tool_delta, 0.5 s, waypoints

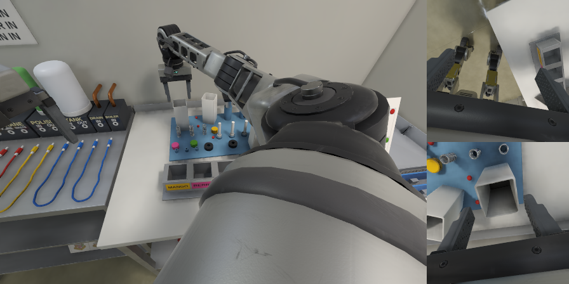R -136 373 617, 0 100 -1, -98 0 -21, 68. L -272 205 162, 0 100 0, 49 0 87, 110. Base. Head -61 46. Camera 540, 0 72 70, 100 0 0

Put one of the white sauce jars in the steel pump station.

R502501549501498501500 L500500500 B500500500
